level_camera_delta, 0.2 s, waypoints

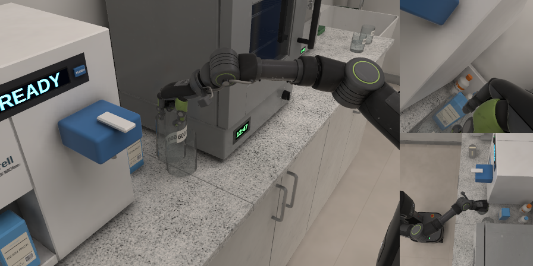R -85 500 817, -18 98 9, -89 -20 41, 14, tips 19 29 111, 19 70 113, 6 50 71, -12 46 64, -26 44 58. Camera 747, -1 56 83, 100 1 0

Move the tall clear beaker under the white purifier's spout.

R492553481499492500560t497465497i498552483m500500500r500500500l500500500
